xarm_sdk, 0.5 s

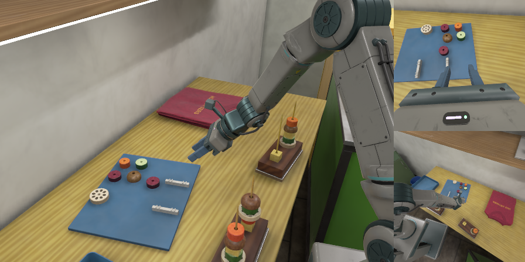R 497 -366 105, 71 2 -71, 2 -100 -1, 43. Base. Camera 312 374 657, 20 -82 -53, -97 -23 0
arm.set_servo_cartesian([496.6, -365.9, 104.6, -179.2, -45.0, 0.6])
arm.set_gripper_position(334)
base.move(0.0, 0.0, 0.0)

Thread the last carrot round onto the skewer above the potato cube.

arm.set_servo_cartesian([617.8, -368.6, 90.0, -179.3, -45.2, 5.5])
